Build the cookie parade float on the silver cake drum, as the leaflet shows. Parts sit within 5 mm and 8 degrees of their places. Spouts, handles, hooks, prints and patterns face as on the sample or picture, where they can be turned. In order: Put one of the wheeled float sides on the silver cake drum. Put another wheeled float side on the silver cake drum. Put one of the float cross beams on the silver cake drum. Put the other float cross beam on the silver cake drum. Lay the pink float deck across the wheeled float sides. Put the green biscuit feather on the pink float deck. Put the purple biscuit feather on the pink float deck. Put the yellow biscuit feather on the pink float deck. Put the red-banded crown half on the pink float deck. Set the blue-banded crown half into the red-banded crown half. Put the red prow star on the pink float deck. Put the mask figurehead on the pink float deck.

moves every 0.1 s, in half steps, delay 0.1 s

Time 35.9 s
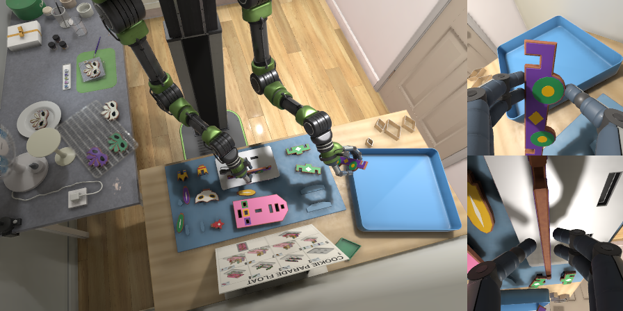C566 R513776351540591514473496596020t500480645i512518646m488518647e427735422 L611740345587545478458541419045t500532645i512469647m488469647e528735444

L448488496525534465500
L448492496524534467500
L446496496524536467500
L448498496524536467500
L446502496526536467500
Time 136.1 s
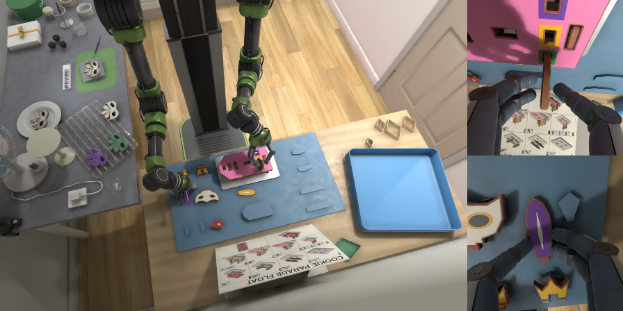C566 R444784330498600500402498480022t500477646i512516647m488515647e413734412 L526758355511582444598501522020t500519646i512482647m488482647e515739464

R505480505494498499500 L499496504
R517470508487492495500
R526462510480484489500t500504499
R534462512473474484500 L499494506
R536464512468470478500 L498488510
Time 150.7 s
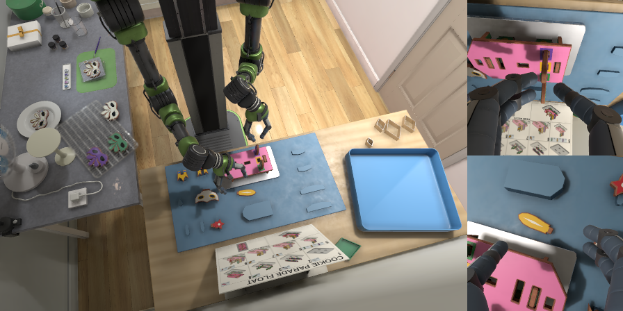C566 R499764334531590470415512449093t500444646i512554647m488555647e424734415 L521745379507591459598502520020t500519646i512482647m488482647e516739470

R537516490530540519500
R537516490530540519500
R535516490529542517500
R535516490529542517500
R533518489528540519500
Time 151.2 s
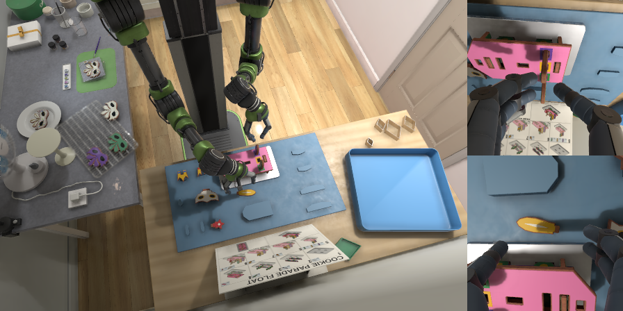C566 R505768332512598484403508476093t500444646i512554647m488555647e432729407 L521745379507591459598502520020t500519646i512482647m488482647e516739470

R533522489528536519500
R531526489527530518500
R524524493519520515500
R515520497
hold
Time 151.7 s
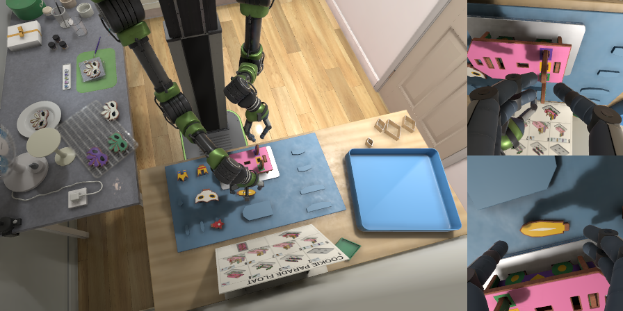C566 R511773330499600499400499495093t500444646i512554647m488555647e441722399 L522745379507591459598502520020t500519646i512482647m488482647e516739470

R500506502 L497498503
R498500501500500500500
R498500501
hold
hold
hold
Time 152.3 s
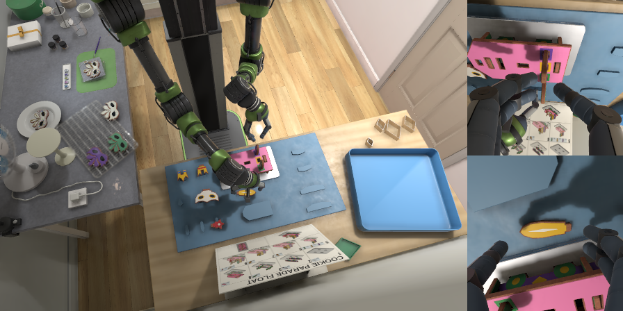C566 R511774330499600499400499495093t500444646i512554647m488555647e441722398 L521745379507591459598502520020t500519646i512482647m488482647e516739470

hold
R498498501
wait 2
R498506501
R498514501
R498532501
R498544500
R498550500
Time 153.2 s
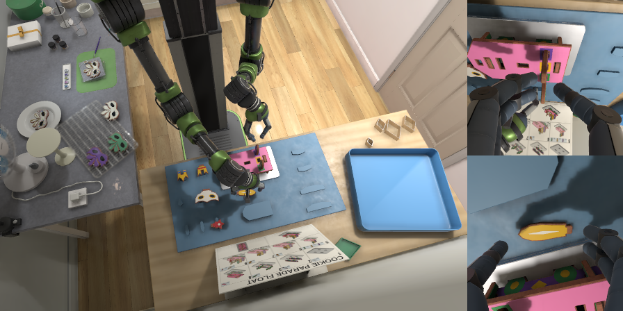C566 R511778330498600499400498495093t500444646i512554647m488555647e441722398 L521745379507591459598502520020t500519646i512482647m488482647e516739470

R498546500
R498534501
R498524501
hold
hold
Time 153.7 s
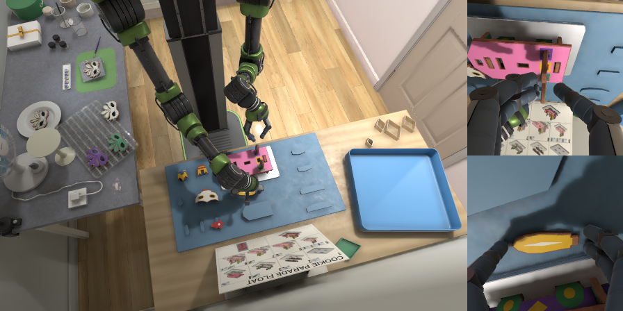C566 R511785330499600499400499495093t500444646i512554647m488555647e441721398 L521745379507591459598502520020t500519646i512482647m488482647e516739470

hold
hold
Rt500504500i500495500m500495500
hold
Ri500495500m500495500
Rt500505500i500495500m500495500
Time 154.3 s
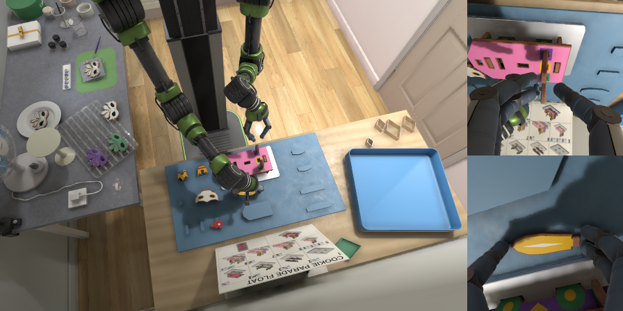C566 R511785330499600499400499495087t500446646i512549647m488550646e441721398 L521745379507591459598502520020t500519646i512482647m488482647e516739470

Ri500495500m500495500
Rt500505500i500495500m500495500
Rt500505500i500495500m500495500
Rt500505500i500495500m500495500
Rt500501500i500495500m500499500
Rt500503500i500498500m500498500
Rt500506500i500497500m500496500
hold
R500498502i500496500 L499496498
R500496502t500506501m500495500 L500494490
R498488501499500498500 L502490474500502502500
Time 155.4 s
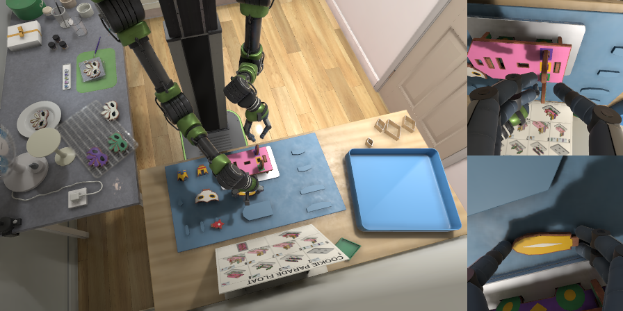C566 R511785330499600499400499495078t500450645i512544647m488545646e441721398 L521745378507591459598502520020t500519646i512482647m488482647e516739470

R492478498495502497500 L506486454499504506500
R476470486493508494500 L510482430497506514500
R456468469491520494500 L513480409497510524500
R435472452491532494500 L517482389495514532500
R419478440493542496500 L519486375495518538500
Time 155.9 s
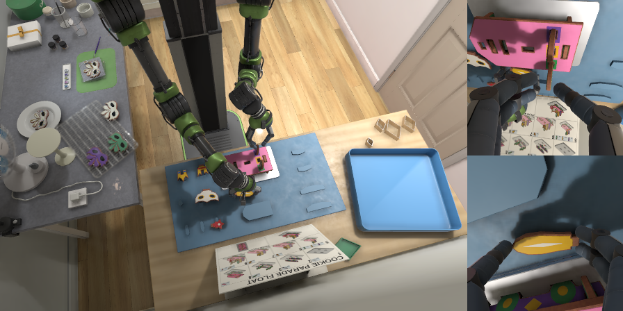C566 R506780326502600495400502503078t500450646i512544647m488545646e437724400 L523742365495590457598513515020t500519646i512482647m488482647e514739456

R411482432497548497500 L522492368493520539500
R406486429499552498500 L523498364493520541500
R404488427499552498500 L524504362493520541500
R404490427500554498500 L524510362493520541500
R402492426500554498500 L523516366493520541500
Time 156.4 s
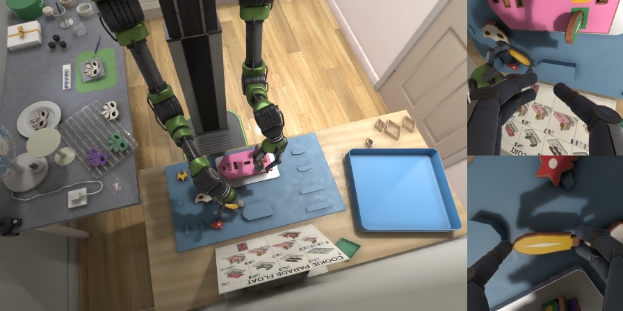C566 R488778312501600493407504536078t500450646i512544647m488545646e430726399 L527742338465584457592539501020t500519646i512482647m488482647e520733435

R402492426502554499500 L522522370493518541500
R402494426502552499500 L520526377493516539500
R402498426504550499500 L518530387494514536500
R413504433506544499500 L514532403495512530500
R432512447510532502500 L510532422496510519500
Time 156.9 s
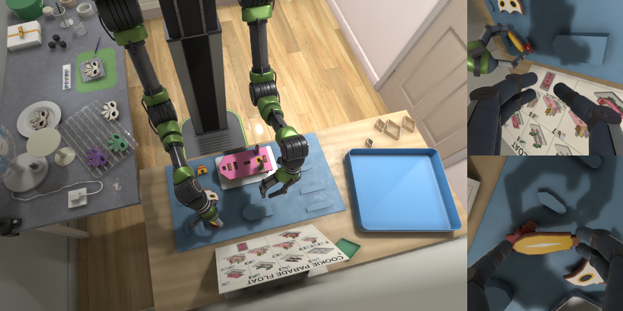C566 R470777298501600496425503566078t500450646i512544647m488545646e426724393 L530747314441570460579561490020t500519646i512482647m488482647e528724418

R454516467510520502500 L505528442497506514500
R475516482508510502500 L503522462
R489512493 L501514478
L500508490
hold
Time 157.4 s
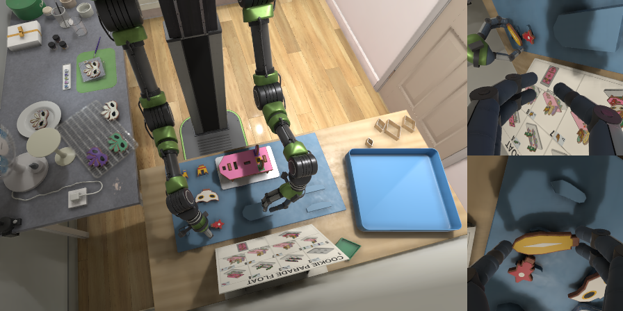C566 R464780293500600501431499572078t500450646i512544647m488545646e425721388 L531751305435566461575565487020t500519646i512482647m488482647e531719412

hold
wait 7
R497500503
R497502503502500500500
R497504503502500499500
R497506503
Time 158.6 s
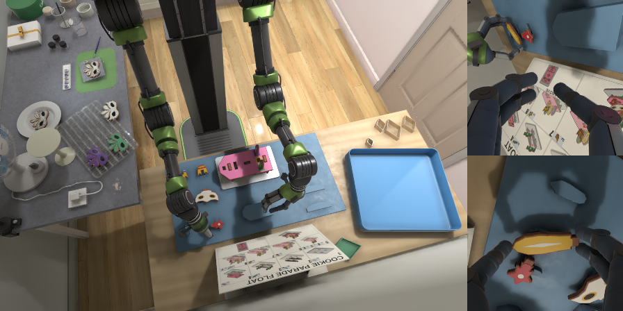C566 R464781293500600501431499572078t500450646i512544647m488545646e425720388 L531751305436566461575565487020t500519646i512482647m488482647e531719412

R497508503 L498498501
R497508503
R497506503
hold
R500500502
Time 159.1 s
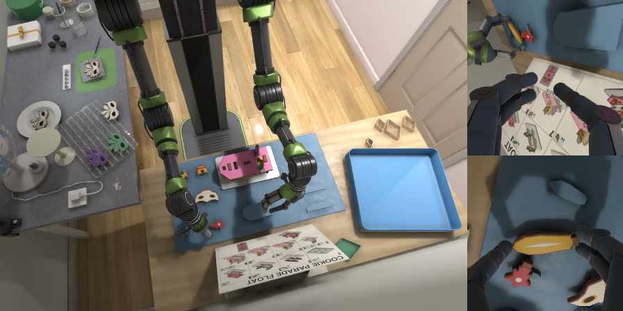C566 R463783293500600502431499572078t500450646i512544647m488545646e425720388 L531751305436566461575565487020t500519646i512482647m488482647e531719411

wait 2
Rt500504500m500496500
R500498502t500501500i500499500m500499500
R500496502t500499500i500501500m500501500
R500494502t500498500i500502500m500502500
R500492502t500497500i500504500m500504500
R500486502t500496500i500505500m500505500
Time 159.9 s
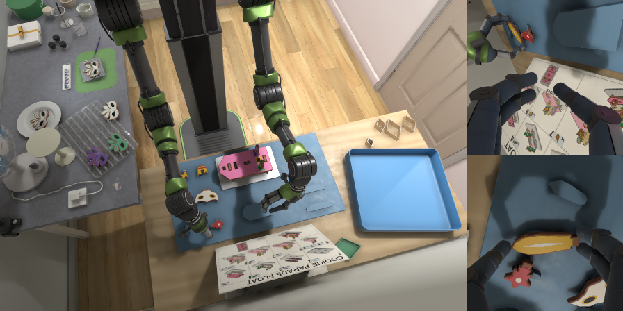C566 R464782293500600502431499572082t500448646i512547647m488547646e425720388 L531751305436566461575565487020t500519646i512482647m488482647e531719411

R498474501t500495500i500508500m500507500
R498460501t500498500
R497448503
R498444501
R497452503
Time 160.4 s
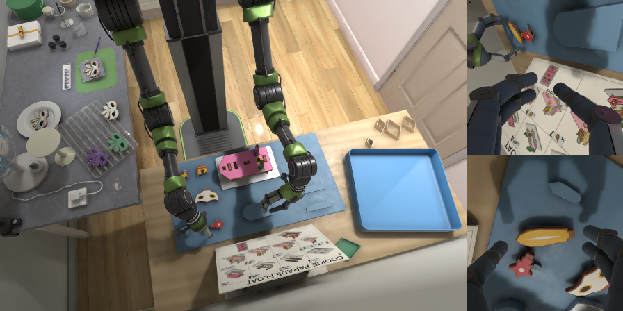C566 R463775293500600502431499572092t500444646i512554647m488554647e425721388 L531751305436566461575565487020t500519646i512482647m488482647e531719411

R498464501
R500478502
hold
hold
hold
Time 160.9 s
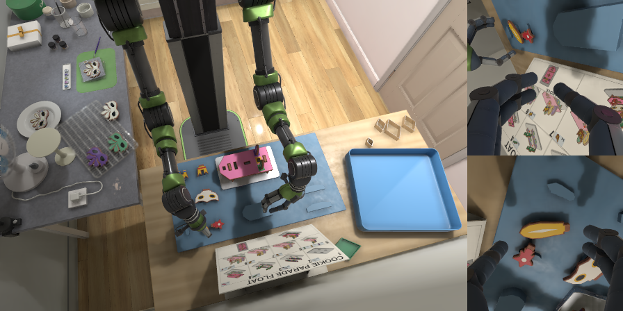C566 R463771293500600502431499572093t500444646i512554647m488554646e425720388 L531751305436566461575565487020t500519646i512482647m488482647e531719411

hold
R497498503500496500500t500508500i500492500m500491500 L487500505500502500500
R497496505500490500500t500512500i500488500m500488500 L471500510501508502500
R496496507498480501500t500512500i500488500m500488500 L443504514505516505500
R496494507496470501500t500512500i500488500m500488500 L418504518508526508500
R496496507496460501500t500512500i500488500m500488500 L401506520512532511500
R494494507496454501500t500512500i500488500m500488500 L397506521514534511500
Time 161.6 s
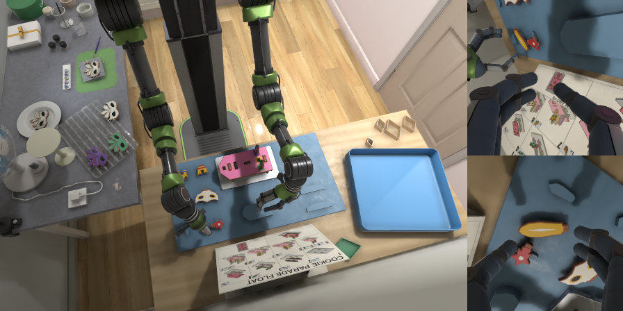C566 R463770294499600501423499564063t500460646i512540647m488539647e424720388 L522752307431565469571568482020t500519646i512482647m488482647e528719410

R494496507496450501500t500504500i500497500m500497500 L412504519512528509500
R496494507494448501500t500504499i500497499m500497499 L433502515509520506500
R496494507494446501500t500504500i500497500m500497500 L461500509
R496494507494446501500t500505500i500495500m500495500 L480500508501506502500
R496494509494446501500 L493498504
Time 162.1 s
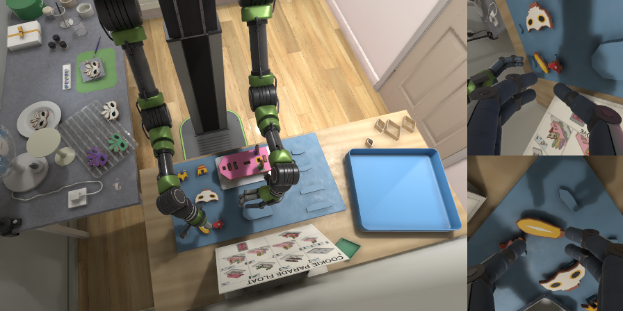C566 R462770295499600497406500535044t500470645i512531646m488530646e423720386 L508753310424563484565572476020t500519646i512482647m488482647e525718408

R496496509494446501500i500499500m500499500
R496496509496446501500t500505499i500497500m500497500 L500498502
R496496507496446501500t500502500i500499500m500499500
R496496507496446501500t500499500i500498500
R494496507494446501500
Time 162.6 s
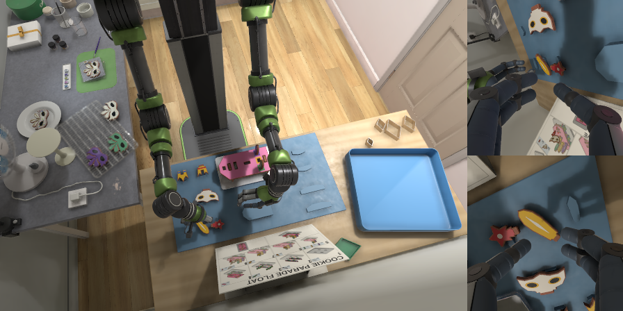C566 R461769296500600493400500499036t500474645i512527646m488527646e422718384 L507753310424563485564573476020t500519646i512482647m488482647e525717408

R494498509494446501500
R494498509494446501500
R496500509496446501500
R496500507496446501500
R498502508495446503500
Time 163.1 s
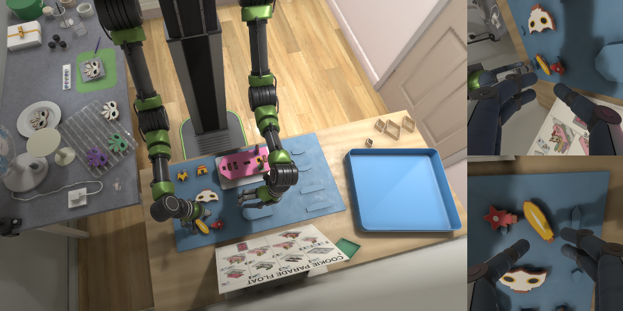C566 R460769297503599489407499464037t500472645i512526646m488527646e422715381 L507753310424563485564573476020t500519646i512482647m488482647e525717408

R499504506493446503500
R499506506494450501500
R499506504496456501500
R497510503498468501500
R500510502
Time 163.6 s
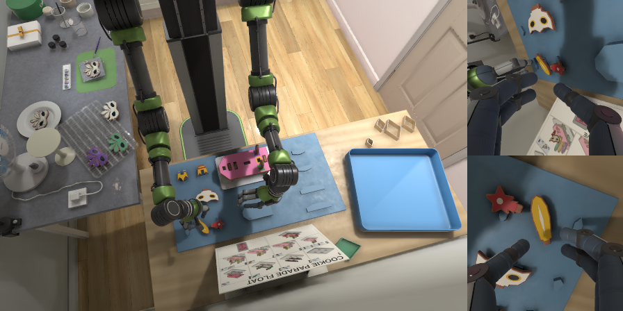C566 R460771297506599487424496435037t500472645i512526646m488527646e423712378 L507753310424563485564573476020t500519646i512482647m488482647e525717408

R500508502
hold
hold
hold
hold
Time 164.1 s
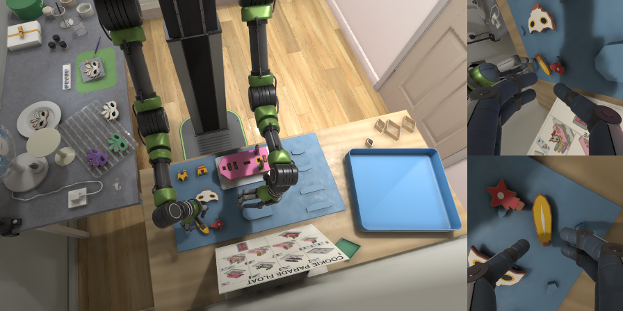C566 R460772297506599487428495431037t500472645i512526646m488527646e424712377 L507753310424563485564573476020t500519646i512482647m488482647e525717408

R500506500500500498500
R500514500
R501532496501498496500
R503544495503498497500
R503548495
R503544497500498498500
